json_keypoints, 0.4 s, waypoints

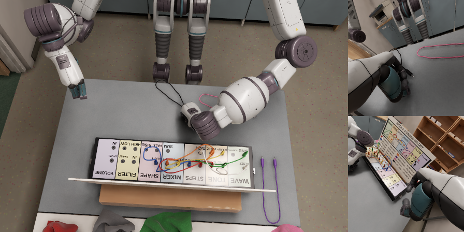R 552 -335 294, 1 0 -100, 90 43 0, 12, tips 24 35 133, 26 81 135, 9 54 93. L 519 68 -1, 0 0 -100, 87 50 0, 0, tips 24 -46 133, 27 -70 135, 9 -54 93. Base. Camera 1063 -10 1194, -43 0 -90, -5 100 3
{"right": {"points": [551.1, -334.2, 413.8, 537.5, -341.6, 293.8, 566.4, -327.8, 293.9], "thumb": [24.2, 35.1, 133.4], "index": [26.1, 81.0, 135.3], "middle": [8.8, 54.3, 92.7]}, "left": {"points": [519.2, 67.6, 118.8, 528.0, 72.6, -1.2, 510.6, 62.7, -1.2], "thumb": [24.2, -45.7, 133.1], "index": [27.3, -69.5, 134.9], "middle": [8.6, -54.4, 93.1]}, "base": [0.0, 0.0, 0.000]}

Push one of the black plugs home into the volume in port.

{"right": {"points": [551.4, -334.5, 413.5, 537.6, -342.0, 293.5, 566.7, -328.0, 293.6], "thumb": [24.3, 34.8, 133.4], "middle": [8.8, 54.2, 92.8]}, "left": {"points": [516.1, 31.9, 117.7, 524.9, 36.9, -2.3, 507.3, 26.8, -2.3], "thumb": [23.9, -46.0, 133.7], "index": [27.3, -71.5, 135.8], "middle": [8.6, -54.4, 93.4]}}
